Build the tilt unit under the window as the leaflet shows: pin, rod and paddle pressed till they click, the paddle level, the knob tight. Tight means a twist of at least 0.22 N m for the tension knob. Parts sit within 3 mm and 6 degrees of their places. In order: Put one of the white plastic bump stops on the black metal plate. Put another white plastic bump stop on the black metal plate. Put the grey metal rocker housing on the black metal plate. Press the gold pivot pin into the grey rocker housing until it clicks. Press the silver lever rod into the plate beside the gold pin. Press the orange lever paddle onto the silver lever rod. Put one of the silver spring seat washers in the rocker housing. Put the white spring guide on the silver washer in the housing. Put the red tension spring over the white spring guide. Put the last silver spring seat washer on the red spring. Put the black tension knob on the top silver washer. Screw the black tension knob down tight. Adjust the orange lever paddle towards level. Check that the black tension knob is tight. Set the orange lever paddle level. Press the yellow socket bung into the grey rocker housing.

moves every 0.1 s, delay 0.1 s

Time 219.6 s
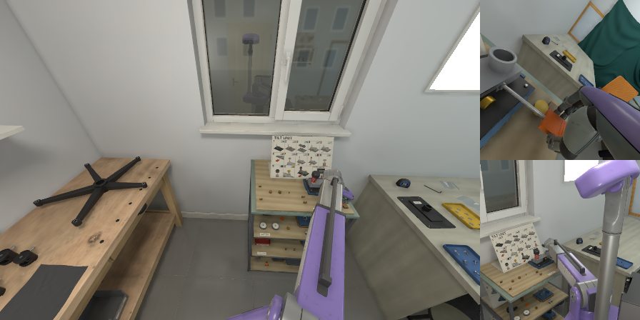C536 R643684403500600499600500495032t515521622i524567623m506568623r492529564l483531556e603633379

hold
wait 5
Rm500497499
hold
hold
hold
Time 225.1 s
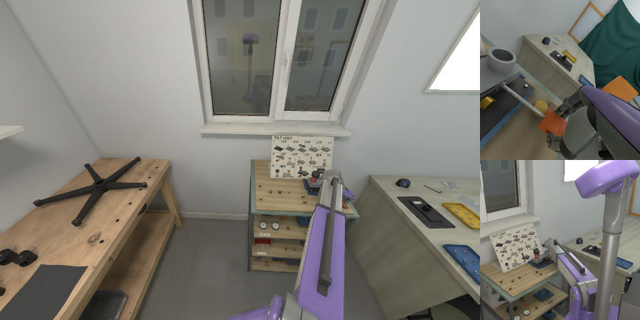C536 R643684403500600500600500495031t516522622i524567623m507568623r492529564l483531556e603633379

hold
hold
hold
hold
hold
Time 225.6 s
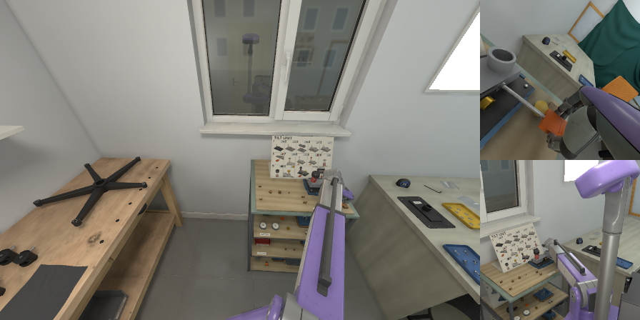C536 R643684403500600499600500495031t516522622i524567623m507568623r492529564l483531556e603633379

hold
hold
hold
hold
hold
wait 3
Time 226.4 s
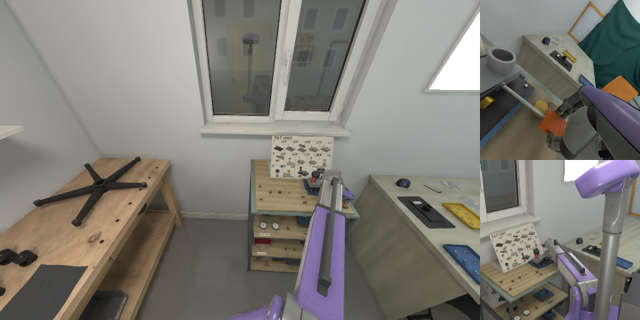C536 R643684403500600500600500495031t516522622i524567623m507568623r492529564l483531556e603633379

hold
hold
hold
hold
hold
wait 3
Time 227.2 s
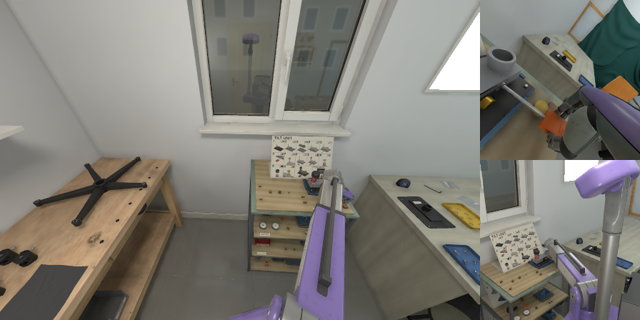C536 R643684403500600499600500495031t516522622i524567623m507568623r492529564l483531556e603633379

hold
hold
hold
hold
hold
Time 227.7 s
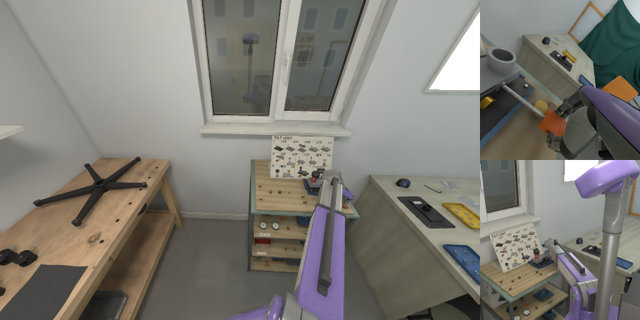C536 R643684403500600499600500495031t516522622i524567623m507568623r492529564l483531556e603633379

hold
hold
hold
hold
hold
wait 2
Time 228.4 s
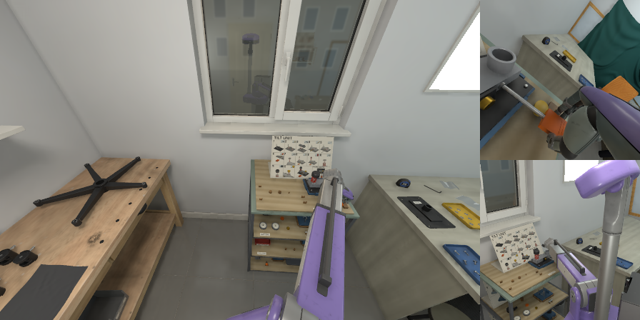C536 R643684403500600499600500495031t516522622i523567623m507568623r492529564l483531556e603633379

hold
R501499499t500514497i500495499m500497499r500500499
R499499499t500503500i500499500m500499500l501500500
R498499500t500499500i500501500m500501500r500500499l500500499
R497499500r499500500l499500500
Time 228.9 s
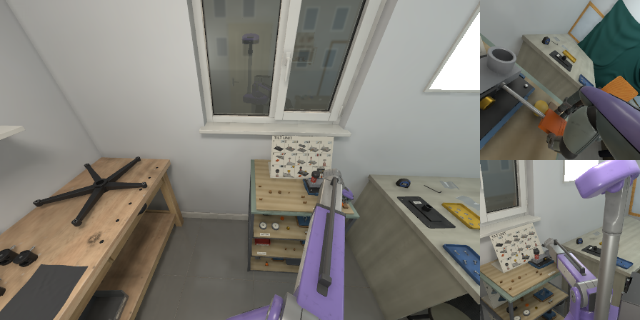C536 R643684403500600499600500495032t516521622i524568623m507569623r492529565l483531556e603633379

Rt500499500i500501500m500501500r499500500l500500501
R498498500t500499500m500501500r500500501l500500501
R499493500t500496500i499503500m500503500r501500500
R499487500501498500500t500494500i499509499m500509499r500500503l500501504
R499483500502487499500i499511499r500501506l500500508
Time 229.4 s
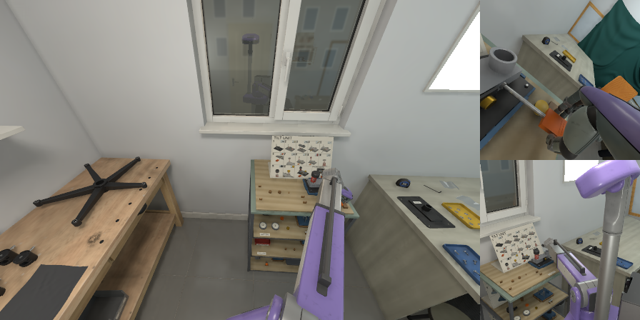C536 R642684404500600499600500495037t516519622i524571624m507572623r492528565l482531556e602632379

R500482499504474498500t500497500i500507500l500501510
R500483499505466498500t499500500i501502500l500500505
R501484499506464498500t500501500i501499500m499500500r500501503l500501502
R501485500506464499500r500501503l500501502
R502486500507463500500t500501500
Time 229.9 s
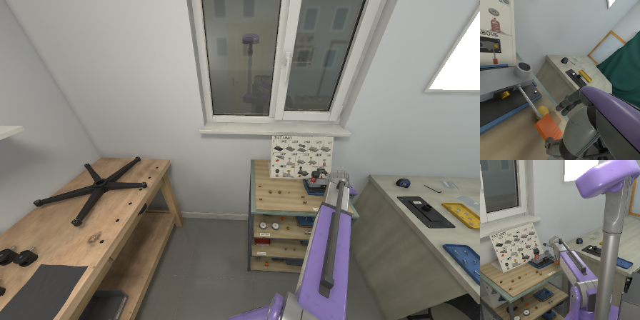C536 R642676404501600505594497534050t515515622i524580623m507580622r492530572l482531565e603626367

R503487501507463501500r500501503l500501503
R504488502507464501500r499501503
R505489504506464502500r499501503
R507491506506463502500l501500503
R509495508506463503500r500500501
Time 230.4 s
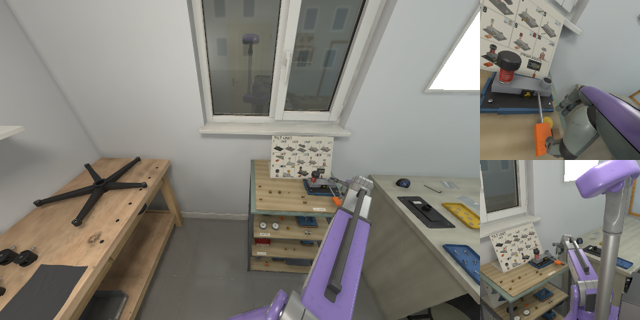C536 R643670405495599513558492581049t515516622i524579623m506579622r491531577l482533568e616623355

R510499510506464504500
R511507512505469505500l500500501
R511516513503476504500l500500501
R509528511502486503500
R506535508501494501500
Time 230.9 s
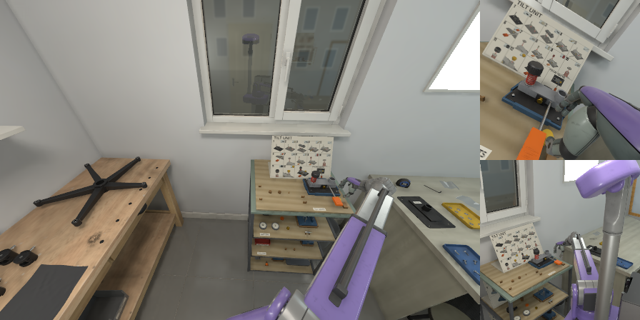C536 R647672410482597514510487599049t515516622i524579623m506579622r491531579l482532570e639627358

R502533503
R501524501
R500513500500500500500
hold
hold
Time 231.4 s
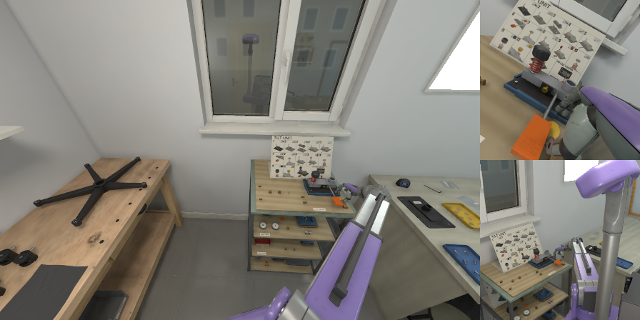C536 R649685413480597514504486599049t515516622i524579623m506579622r491531579l482532570e643638361

hold
R499504499t500501500i500498500m500499501
R499509499t500503499m500499500
R499512500t501511498i499494500m500495499r500499497l501500498
R500510500501500500500t500499500i500499500m500499500r500500499l500500501
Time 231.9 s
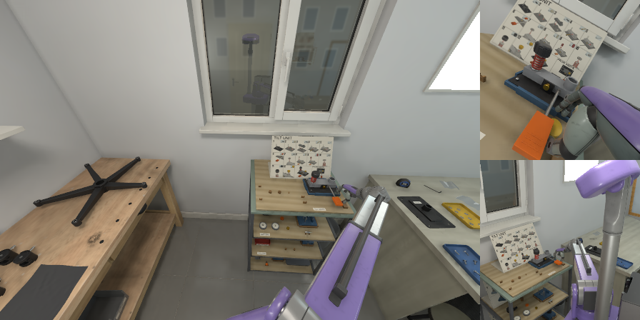C536 R649688412480597514504486599046t515517622i524578623m506578623r491531579l482532570e643640361

R500507500t500506500i500496500m500496500r500500498l500500499
R500505499t499496501i500502500m500501501r500500501l500500502
Ri500502500
R499501500
Rt500498500r500500499
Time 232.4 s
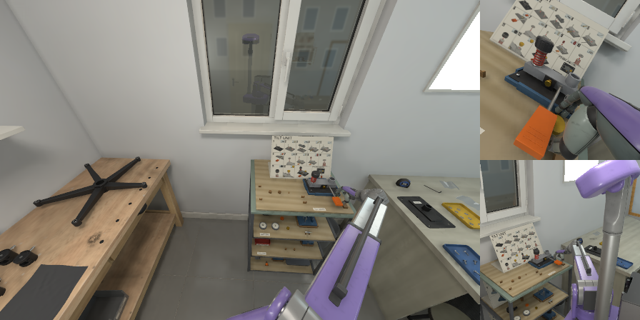C536 R649691413480597515504486599043t515519622i524577623m506577623r491531579l482532570e643644361

Rr500500499
hold
Rt500504500i500497500m500496500
Rt500505500i500495500m500495500
Ri500495500m500495500
Rt500504500i500495500m500495500
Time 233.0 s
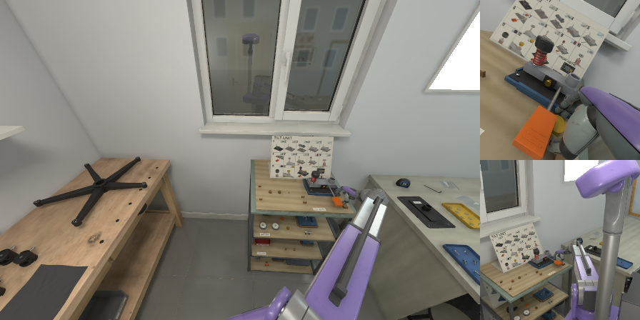C536 R649691413480597515504486599039t515521622i524575623m506574623r491531579l482532570e643644361

Rt500503500i500495500m500495500
Rt500504500i500495500m501495500
Rt500499500i500495500m501499500
Rt500503499i500499500m500498499
Rt501509498i499497499m500495498r500499497l501500498
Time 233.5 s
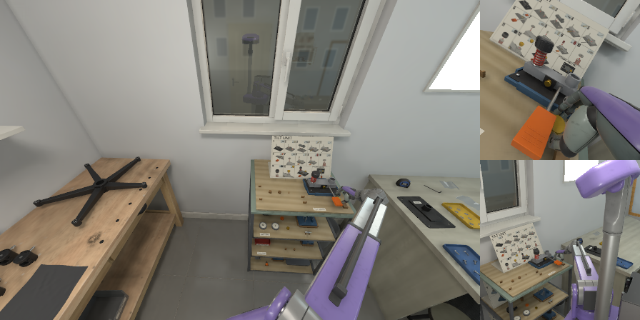C536 R649691413480597515504486599031t515523622i524569623m507569624r491531579l482532570e643644361

Rt502516496i499495499m499493498r500499496l502499496
R500493501500498500500t502516496i499493499m500492498r500499496
R500483504500493500500t501516496i499492499r500499496l502499496
R499470511500484500500i499491498m500491497r500499496l501499496
R499458520500473500500r500499496l501499496
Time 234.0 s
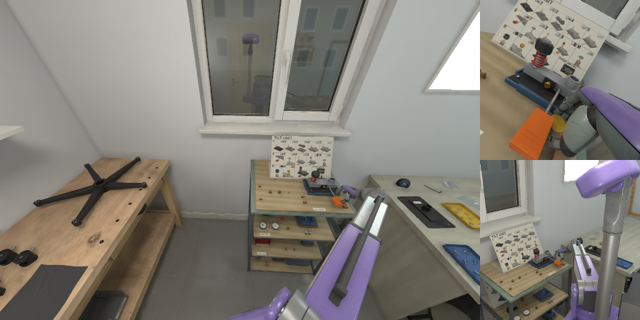C536 R649689413479597514501486599029t515525622i524569623m506568623r491530575l483531566e644642362

R499451526500473500500r500499496l501499496
R500450529500482500500r500499496l501500497
R499458525
R498468520i499493499r500499496l500501498
R499481512
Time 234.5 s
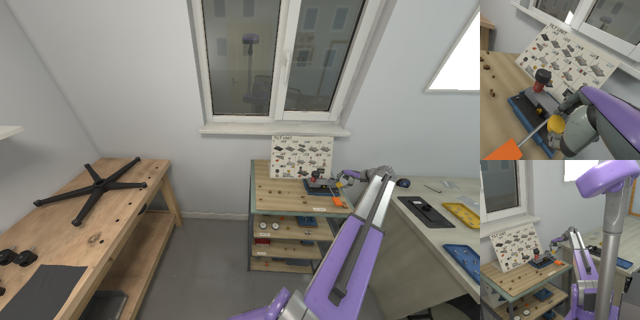C536 R649668424477597507470486595028t515525622i524568623m506568623r492529570l484530560e654624378

R499490506t502516495r500499496
Rr500500496l500501499
hold
hold
hold
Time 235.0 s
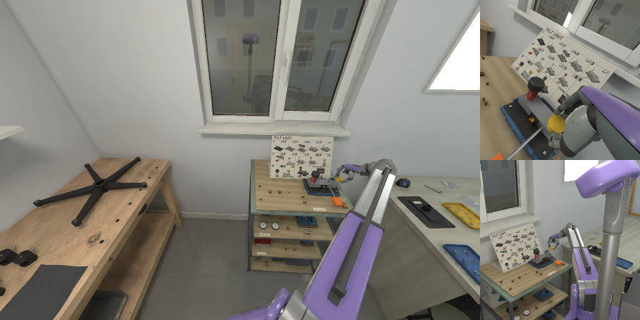C536 R649663428476597507471486595028t515525622i524568623m506568623r492528566l483531557e654620381

Rr500501497
B508498500
R499499499 B520496500
B531493500
B532493500
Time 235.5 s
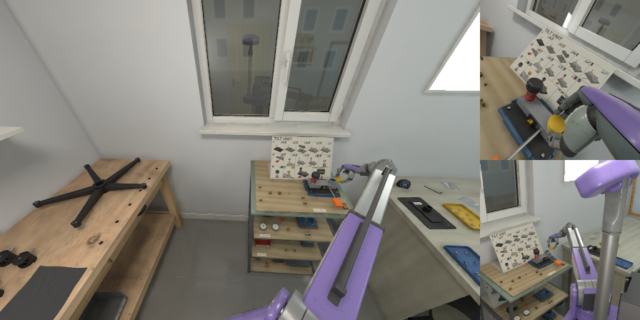C536 R650663428476597507470486594028t515525622i524568623m506568623r492529565l483531557e656621382

B523495500
hold
hold
hold
hold
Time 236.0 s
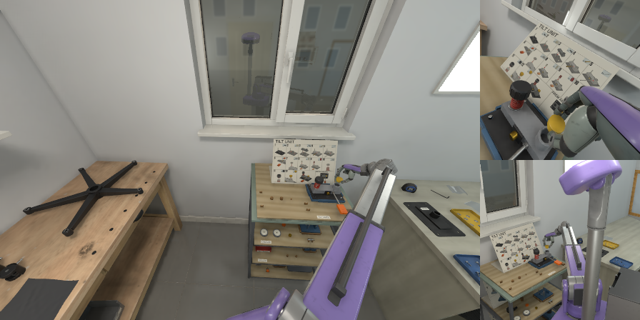C536 R643664423476597507471486595028t515525622i524568623m506568623r492529564l483531557e649620376

hold
hold
hold
hold
R499500499
R499501499499500499500
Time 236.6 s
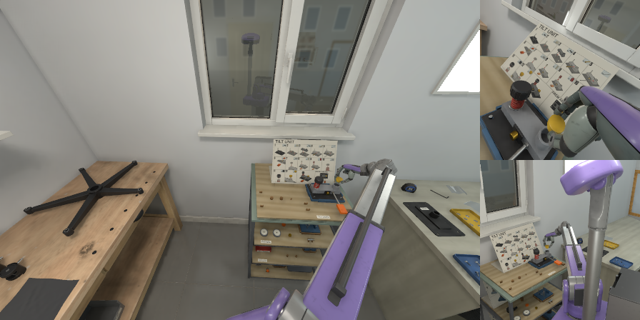C536 R643664424476597507471486595028t515525622i524568623m506568623r492529564l483531557e649621378

R499502499
R499503500
R499505500
R499505500
R500505499
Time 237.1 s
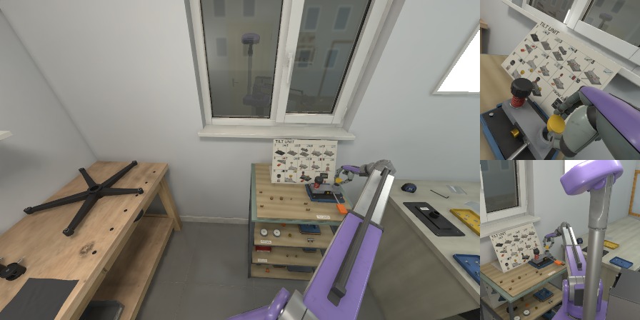C536 R643666424477597506471487595028t515525622i524568623m506568623r492529564l483531557e648622378

R500504499
R500505499
R499505500
R499505499
R499504499
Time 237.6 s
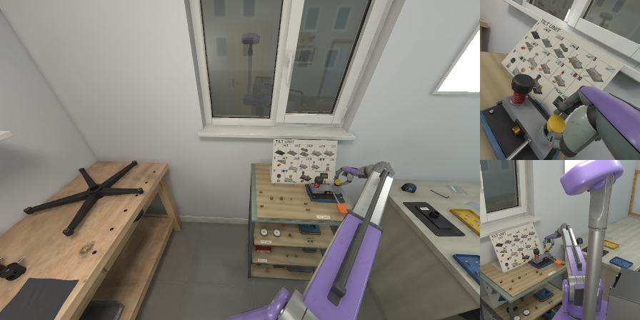C536 R643669424477597506471487595028t515525622i524568623m506568623r492529564l483531557e648624378

R499505499
R499505500
R499505500
R499504499
R499504499
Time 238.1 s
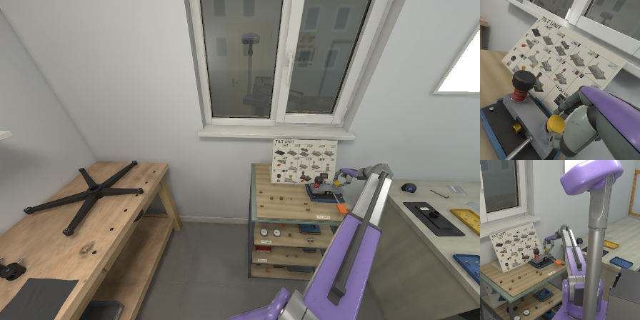C536 R643672424477597506471487595028t515525622i524568623m506568623r492529564l483531557e648627378

R499504499
R499505500
R499505499
hold
hold
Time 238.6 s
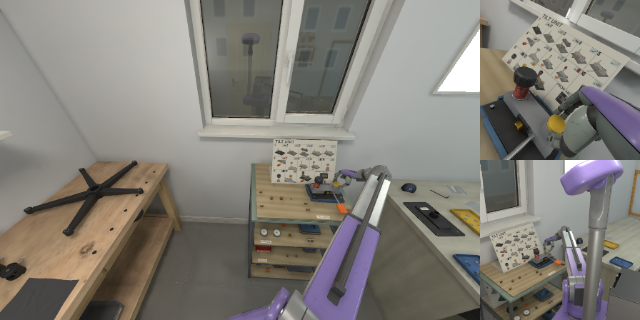C536 R643674424477597506471487595028t516525622i524568623m506568623r492529564l483531557e648629378

R499499500
hold
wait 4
R500499500t500509498i500495499m500495499r500500499l501500500
Rt500502500i500499500m500499500r500500499l501500500
Rt500499500i500501500m500501500r499500500l500500501
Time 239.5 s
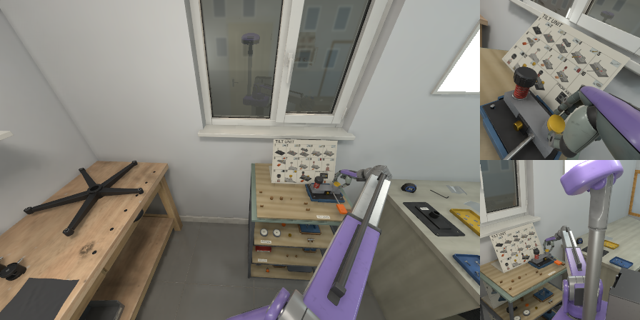C536 R643674424477597506471487595029t516525622i524568623m506568623r492529565l483531557e648629378

R499499500r499500500l500500501
Rt500499500i500501500m500501500r500500499
R499498500i500501500m500501500r500500499
R499493499t500497500i500504500m500504500
R499487498t500493500i500508500m500508500r500500503l500501504
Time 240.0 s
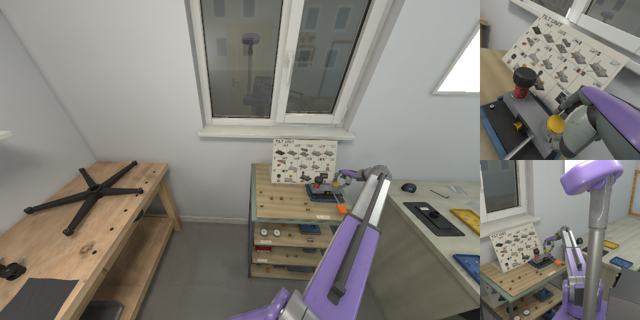C536 R643674424477597506471487595033t516522622i524570623m506570623r492529565l483531557e648629378

R499478494t499494500l500500508
R499470487t499497500r500502509l500500510
R498462477l500500506
R498457470t500501500r499501505
R498458468r499501503l500501502
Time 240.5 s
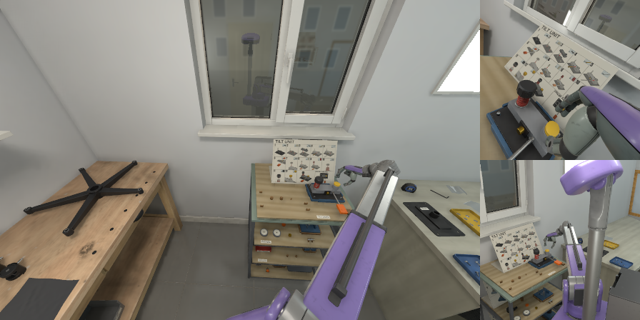C536 R643661418477597506471487595046t515517622i524578623m506577623r492530574l482531566e648619374

R498462470r499501503l500501502
R498472477r500501503l500501502
R498482483l500501502
R499491491l500500503
hold
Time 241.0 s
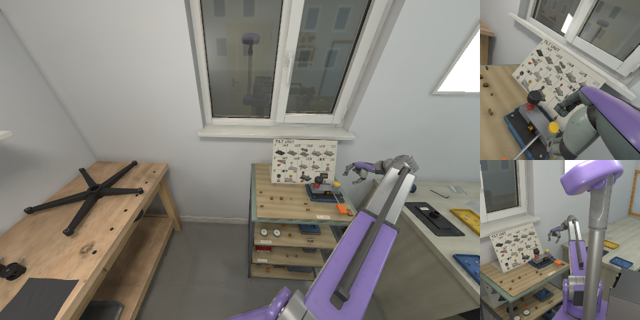C536 R642647407477597507471487595045t515517622i524578623m506577623r491531578l482532568e646606363

Rl500500502
R499499500
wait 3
R499500500
hold
hold
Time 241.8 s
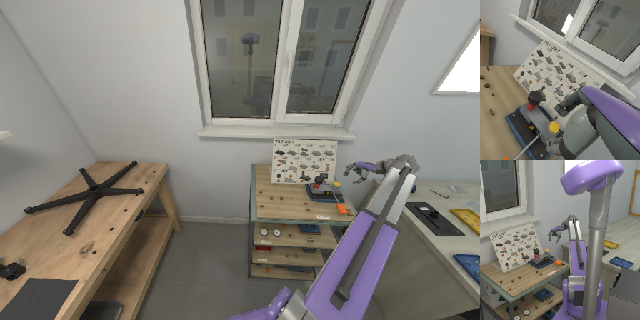C536 R642647407477597506471487595045t515517622i524578623m506577623r491531578l482532570e646605362

hold
hold
hold
hold
hold
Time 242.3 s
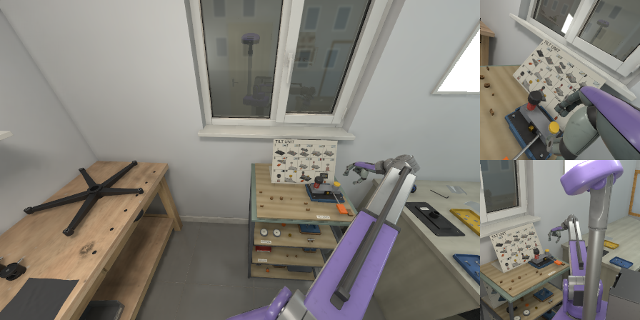C536 R642647407477597506471487595045t515517622i524578623m506577623r491531578l482532570e646605362

hold
hold
hold
hold
hold
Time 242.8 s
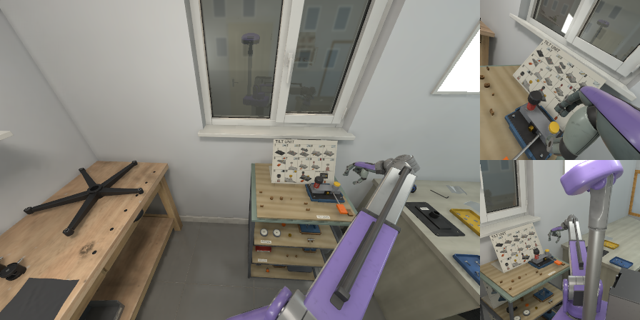C536 R642647407477597506471487595045t515517622i524578623m506577623r491531578l482532570e646605362

done
